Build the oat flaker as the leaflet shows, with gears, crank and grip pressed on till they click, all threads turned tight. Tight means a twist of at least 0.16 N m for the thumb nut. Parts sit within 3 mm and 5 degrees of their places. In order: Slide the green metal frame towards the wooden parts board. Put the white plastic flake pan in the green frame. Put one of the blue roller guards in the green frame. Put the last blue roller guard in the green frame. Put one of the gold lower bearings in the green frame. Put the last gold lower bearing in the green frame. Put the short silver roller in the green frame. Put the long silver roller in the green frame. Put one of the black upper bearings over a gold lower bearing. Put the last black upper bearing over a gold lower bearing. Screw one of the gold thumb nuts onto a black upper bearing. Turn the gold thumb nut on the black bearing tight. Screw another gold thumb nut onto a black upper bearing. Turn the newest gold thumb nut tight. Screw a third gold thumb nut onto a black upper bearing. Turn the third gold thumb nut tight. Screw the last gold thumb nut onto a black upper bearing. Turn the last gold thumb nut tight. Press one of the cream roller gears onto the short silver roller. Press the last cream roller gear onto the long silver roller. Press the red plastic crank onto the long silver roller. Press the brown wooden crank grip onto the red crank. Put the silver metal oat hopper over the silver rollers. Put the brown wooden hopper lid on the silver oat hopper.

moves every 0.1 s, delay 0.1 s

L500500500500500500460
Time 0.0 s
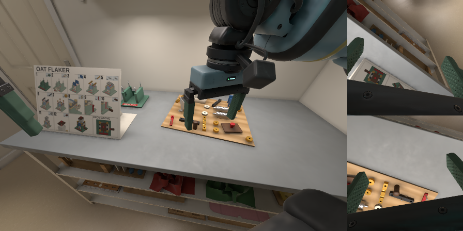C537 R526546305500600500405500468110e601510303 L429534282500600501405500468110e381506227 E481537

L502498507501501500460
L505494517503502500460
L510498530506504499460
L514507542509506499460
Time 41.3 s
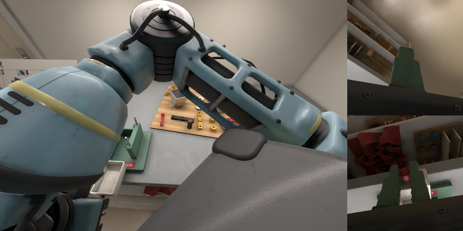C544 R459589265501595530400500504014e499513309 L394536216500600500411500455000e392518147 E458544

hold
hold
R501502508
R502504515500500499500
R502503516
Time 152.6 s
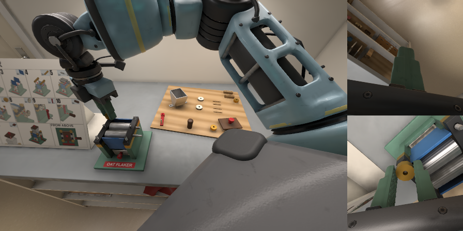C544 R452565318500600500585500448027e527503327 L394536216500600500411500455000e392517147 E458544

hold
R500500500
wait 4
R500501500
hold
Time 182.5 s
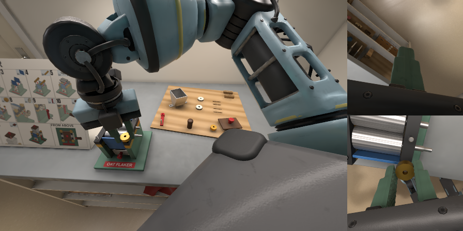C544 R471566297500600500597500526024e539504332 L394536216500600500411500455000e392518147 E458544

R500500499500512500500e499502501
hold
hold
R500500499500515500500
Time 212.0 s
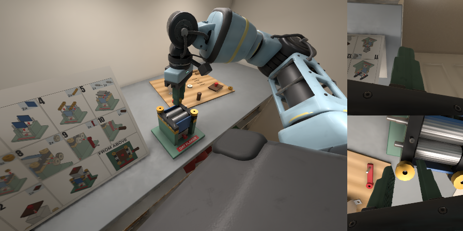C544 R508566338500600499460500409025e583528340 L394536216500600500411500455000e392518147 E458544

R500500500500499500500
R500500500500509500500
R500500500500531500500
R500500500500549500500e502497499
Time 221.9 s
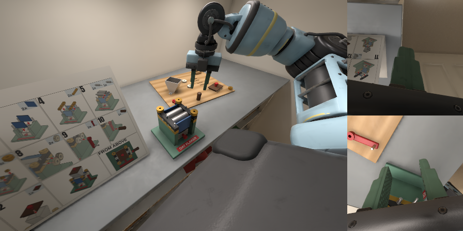C544 R531562357499600501598501481040e602528332 L394536216500600500411500455000e392518147 E458544

R546511537501465500500e518518491
R545511537501465500500
R545510538500465499500
R545510538500465499500
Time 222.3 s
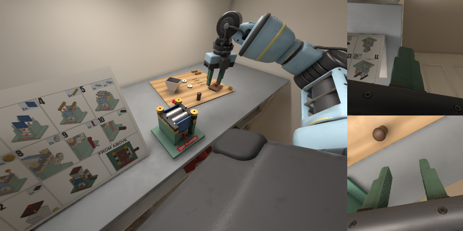C544 R551567374498600500595502532040e610535328 L394536216500600500411500455000e392518147 E458544

R545511538501466500500
R545511538501468500500
R544511537501470500500
R540512535501474500500
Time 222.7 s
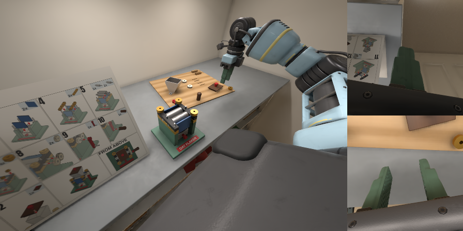C544 R571572390498600500567501574040e611537327 L394536216500600500411500455000e392518147 E458544

R535513531501479499500
R526511523501485499500
R516508515501491500500
R507504508501495500500
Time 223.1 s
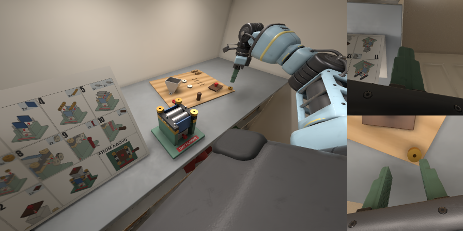C544 R587577403498600500541501591040e607536330 L394536216500600500411500455000e392518147 E458544

hold
R499500501
hold
hold
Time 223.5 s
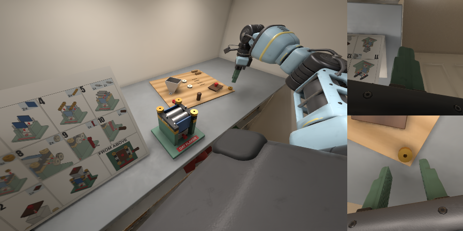C544 R589578405498600500537500593040e605536331 L394536216500600500411500455000e392518147 E458544

hold
hold
R499500500
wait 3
R500510500
R500519500
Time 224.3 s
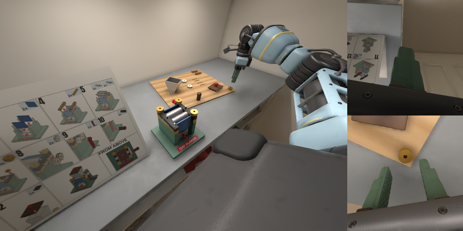C544 R588579405498600501537500593040e605536331 L394536216500600500411500455000e392518147 E458544

R500525500
R500526500
R500521500
R500514500500500500500e501499499 Le500500500
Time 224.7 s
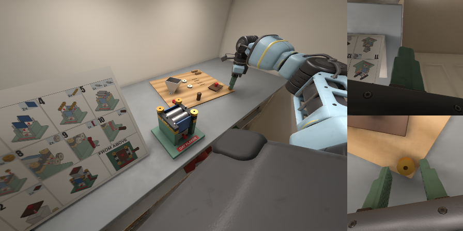C544 R588589405499600500537500593040e606539330 L394536216500600500411500455000e392518147 E458544

R500507500
hold
hold
R500500500500500500460
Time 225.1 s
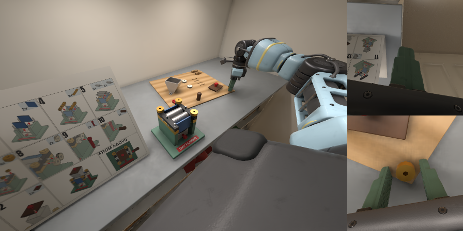C544 R588592405499600500537500593040e607539330 L394536216500600500411500455000e392518147 E458544

hold
hold
hold
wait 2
R497490496500498500500
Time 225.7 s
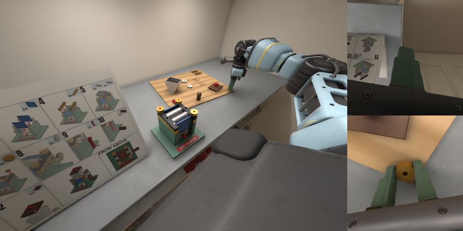C544 R588592405499600500537500593025e607539330 L394536216500600500411500455000e392518147 E458544

R492481491500494500500
R481479480500485500500
R469480470500474500500
R461481464500465500500
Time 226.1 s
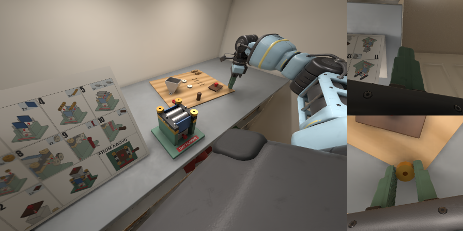C544 R584586401499600500526500597025e610539328 L394536216500600500411500455000e392518147 E458544

R457482461499459500500
R455483460499454500500
R455483460499451500500
R456483461499449500500
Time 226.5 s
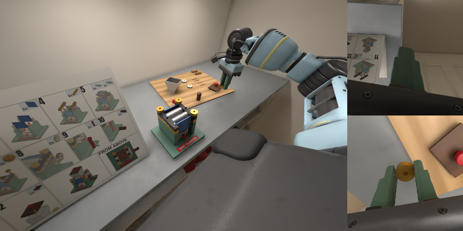C544 R566578384499600501467499594025e614539325 L394536216500600500411500455000e392518147 E458544

R456484462499448500500
R457485463499448500500e488490507
R458485463499448500500e486487509
R459484464500448500500e483485510
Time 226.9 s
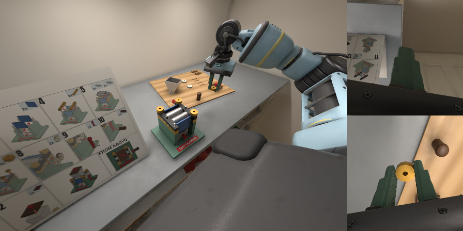C544 R547571367500600500410500543025e610537327 L394536216500600500411500455000e392518147 E458544

R459484463500448500500
R460484461499449500500
R462484459499449500500
R465483455499449500500
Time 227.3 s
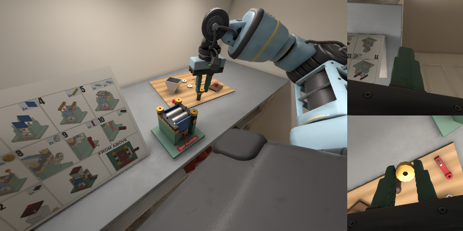C544 R530564351500600501406500467025e602530332 L394536216500600500411500455000e392518147 E458544

R468482451500450500500e473479508
R471482447500452500500
R474485446499455500500
R475497451499461500500
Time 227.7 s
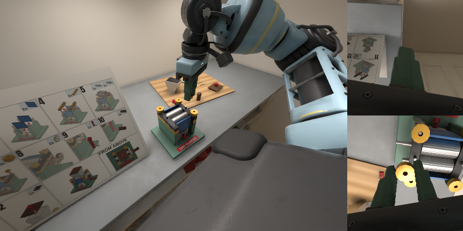C544 R516556329500600501455501411025e589522336 L394536216500600500411500455000e392518147 E458544

R476508457499468500500e468488505
R481514470499478500500
R487514483499487500500
R494509493500494500500
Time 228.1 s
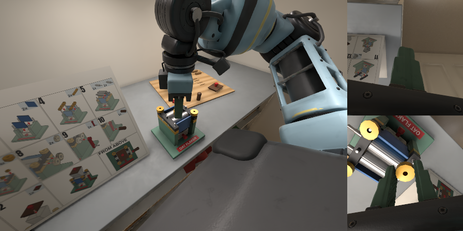C544 R506558311501600501503501400025e576517339 L394536216500600500411500455000e392518147 E458544

hold
hold
hold
hold
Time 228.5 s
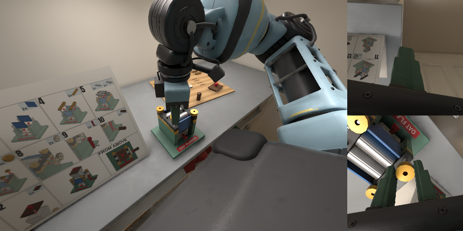C544 R505560309501600501508501400025e574517339 L394536216500600500411500455000e392518147 E458544

R500507500
R500513500
R501514500499500500500
R500510500499504500500
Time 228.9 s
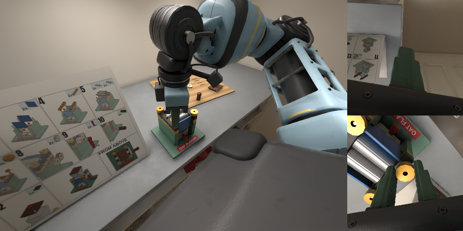C544 R505564309501600501508501400025e574519340 L394536216500600500411500455000e392518147 E458544

R500506500500524500500
R499502501501545500500e502493498
R499502501500554500500
R499502501501556501500e503492497
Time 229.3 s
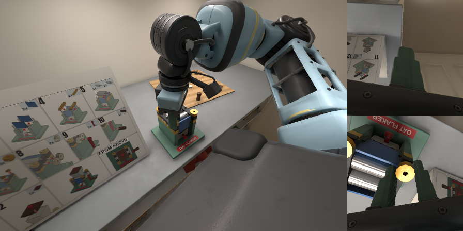C544 R505566309501600500463500407025e575519340 L394536216500600500411500455000e392518147 E458544

R499502501501557500500
R499502501500556500500e502492497
R500502502501557500500
R500501502501557500500e502491496
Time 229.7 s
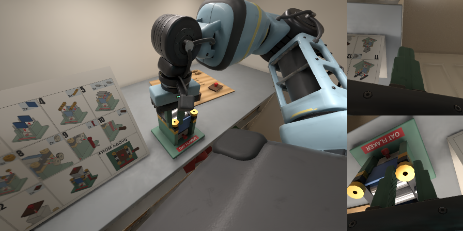C544 R505566309500600500406500466025e576516339 L394536216500600500411500455000e392518147 E458544

R500501502500557500500
R500501502501556500500e502491496
R500501502501557500500
R500501502501557500500e502491496
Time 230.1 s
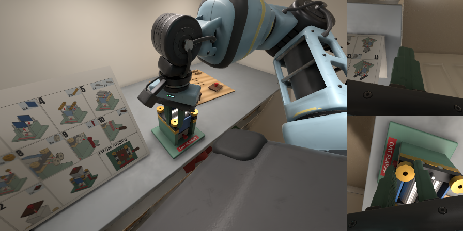C544 R505565309500600500413500548025e576512337 L394536216500600500411500455000e392518147 E458544

R501501502501557500500
R501501502501557500500e502489495
R501501501501555500500
R501501501501553500500
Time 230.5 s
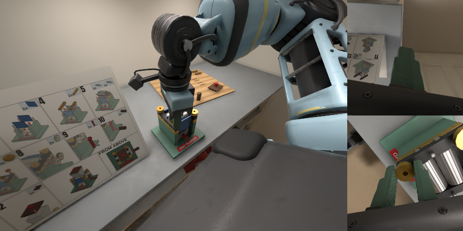C544 R504566309500600500479500598025e577508335 L394536216500600500411500455000e392518147 E458544

R501501501501552500500e500500500
R501501501501552500500
R501501501500552500500e499501500
R501501500500552500500
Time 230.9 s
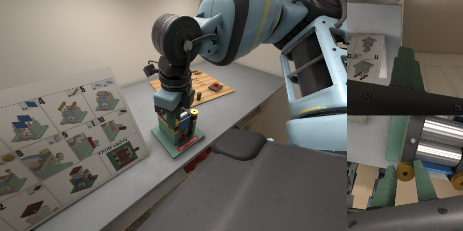C544 R504566309500600500554500584025e577507334 L394536216500600500411500455000e392518147 E458544

R501501500501552500500
R501501500500551500500e499501500
R500501500500551500500
R500501500500551500500
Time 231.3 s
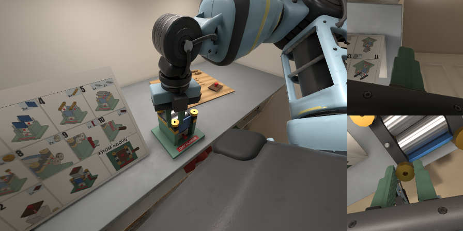C544 R505566309500600500598500522025e577506334 L394536216500600500411500455000e392518147 E458544

R500501500500552500500e499502501
R500501500500554500500
R499501500500551500500
R499501500500532500500
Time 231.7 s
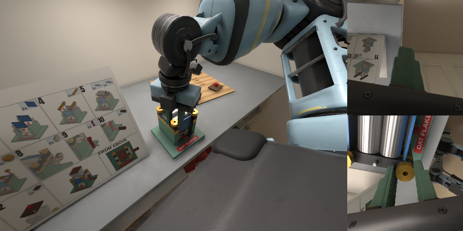C544 R505566309501600500584500446025e577506334 L394536216500600500411500455000e392518147 E458544

R499501500500512500500
hold
hold
R499501500500499500510
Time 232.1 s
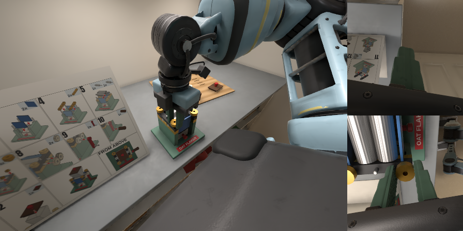C544 R505566309501600500572500430025e577505333 L394536216500600500411500455000e392518147 E458544

R499501500500499500507
hold
hold
R500500500500496500500
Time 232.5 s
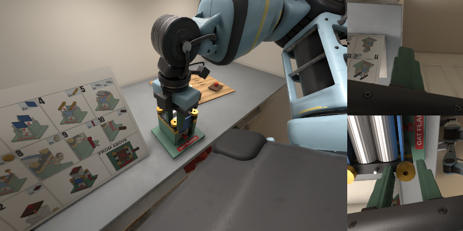C544 R505566309501600500572499431032e577505334 L394536216500600500411500455000e392518147 E458544

R500500500500477500500e498519510
R500500500500456500500e496535517
R500501501499447500500
R500500501500445500500
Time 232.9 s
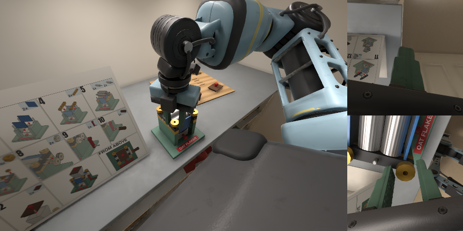C544 R505566309501600500595499469032e576513337 L394536216500600500411500455000e392518147 E458544

R500499499500445500500
R500500499500445500500e499508503
R500501500500444500500
R500500500500444500500e499506502
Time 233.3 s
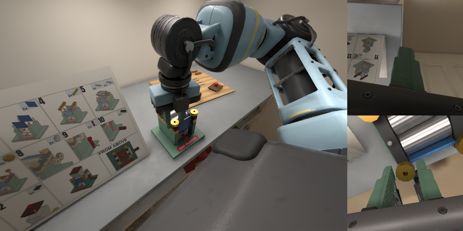C544 R505566309500600501587500550032e575518339 L394536216500600500411500455000e392518147 E458544

R500500500500446500500
R500500500500447500500e500501500
R500500500500447499500
R500500500500445499500
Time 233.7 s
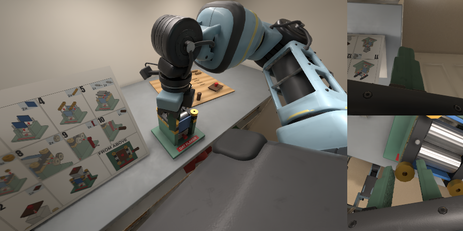C544 R505566309500600500522500598032e575520340 L394536216500600500411500455000e392518147 E458544

R500500500500445500500e498507502
R500500500499445500500
R500500500499445500500e499507502
R500500500500445500500
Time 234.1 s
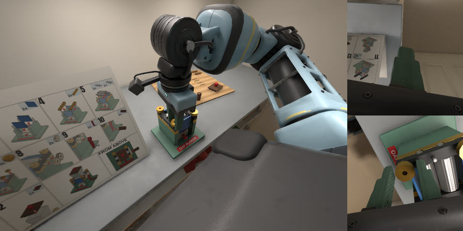C544 R505566309500600500442500582032e573523341 L394536216500600500411500455000e392518147 E458544

R500500500500445500500e499506502
R500501500500444500500
R500500500500444500500
R500500500500445500500e496506501
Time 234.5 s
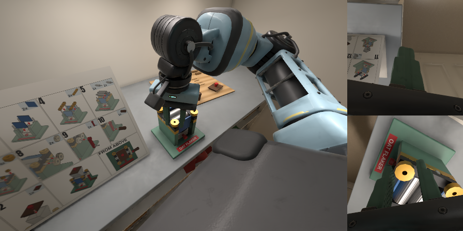C544 R505566309500600500401500511032e573526342 L394536216500600500411500455000e392518147 E458544

R500500500500445500500
R500500500500445499500e497506502
R500500500500445499500
R500500500500444500500e497506501
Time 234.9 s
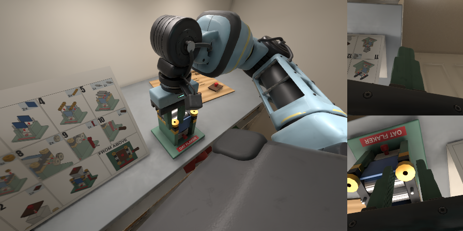C544 R505566309501600500425501433032e571530343 L394536216500600500411500455000e392518147 E458544

R500501500500445500500
R500500500500447500468
R500500500500465500500e500504501
R500500501500488500500
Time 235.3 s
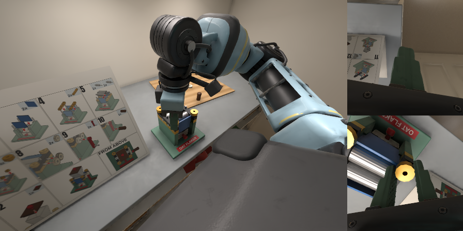C544 R505566309500600500495500400025e570533343 L394536216500600500411500455000e392518147 E458544

hold
R500500501500503500500
R500500500500522500500
R500500500500544500500e503494499
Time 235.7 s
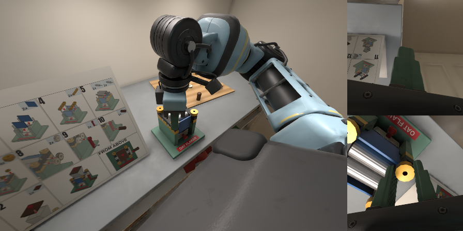C544 R505566309500600500494500400024e570533343 L394536216500600500411500455000e392518147 E458544

R500500501500554500500
R500500501500555500500e504491498
R500500501500556500500
R500500501500556500500
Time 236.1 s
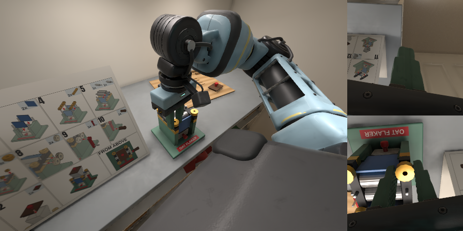C544 R505566309501600500424500435024e571530343 L394536216500600500411500455000e392518147 E458544

R500500501500556500500e502493498
R500500501500556500500
R500500501501556500500
R500500501501556500500e504491498
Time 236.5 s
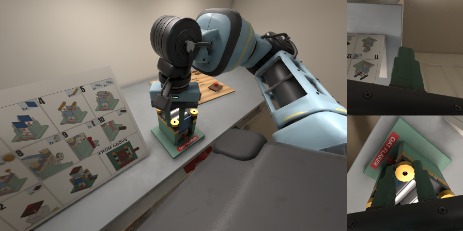C544 R505566309501600500401501514024e572527342 L394536216500600500411500455000e392518147 E458544

R500500501501556500500
R500500501500557500500
R500500501500556500500e503493498
R500500501501556500500
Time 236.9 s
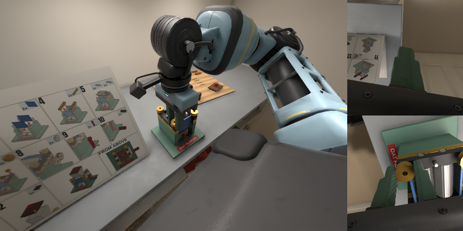C544 R505566309500600499446501584024e573524341 L394536216500600500411500455000e392518147 E458544

R500500501501556500500e501491497
R500500501501556500500
R500500501501556500500e502491497
R500500501501556500500
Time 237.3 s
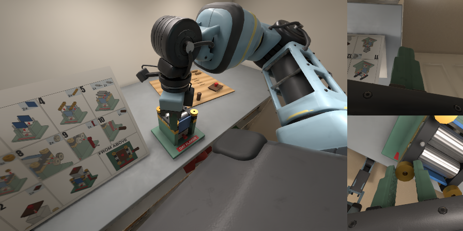C544 R505566309500600500528500596024e574521340 L394536216500600500411500455000e392518147 E458544

R500500501501556500500
R500499501501555500500e501491497
R500499501501556500500
R500499501501557500500e502489496
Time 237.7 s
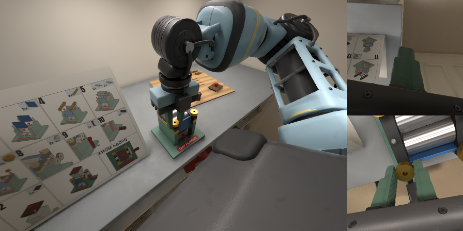C544 R505566309500600500590500543024e575518339 L394536216500600500411500455000e392518147 E458544

R500499501501556500500
R500499501501556500500
R500499501501556500500e500490496
R500499501500553500500
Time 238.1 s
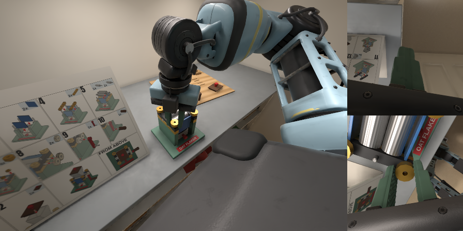C544 R505566309500600500592500460024e576514338 L394536216500600500411500455000e392518147 E458544

R500499501500535500500
hold
hold
hold
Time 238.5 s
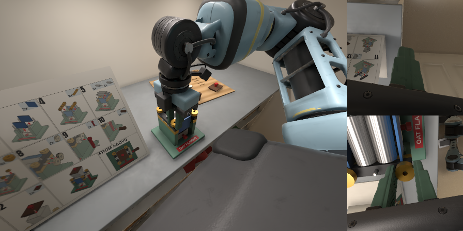C544 R505567309500600500568500426024e576512337 L394536216500600500411500455000e392518147 E458544

R500499501500500500510
R500499501500500500508
hold
hold
R500500499500489499500e497506503
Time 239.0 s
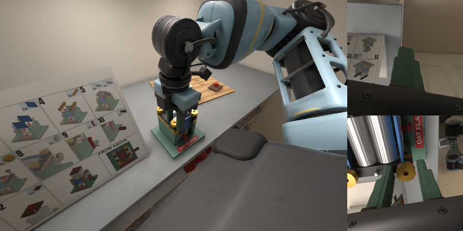C544 R505566309500600500567500426032e577512337 L394536216500600500411500455000e392518147 E458544

R500500500500467499500
R499501500500450500500
R500500500500444500500
R500500500500443500500
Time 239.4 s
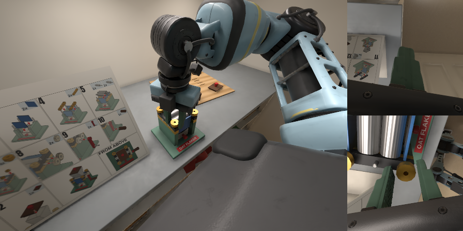C544 R505566309501600500592499462032e575516338 L394536216500600500411500455000e392518147 E458544

R500500500500444500500e499508503
R500500500500444500500
R500500500500444500500e499506502
R500501500500445500500e500503501
